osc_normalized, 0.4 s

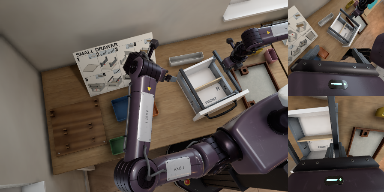R 368 -208 175, 0 -1 -100, -8 -100 1, 16. L 431 191 437, -1 -54 -84, -89 -38 26, 110. Base. Camera 138 452 1261, 28 -17 -94, -50 -86 1

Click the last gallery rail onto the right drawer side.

[-0.003, 0.005, -0.095, 0.000, 0.000, 0.000, 1.00, 0.003, 0.000, -0.001, 0.000, 0.000, 0.000, -1.00, 0.000, 0.000, 0.000]
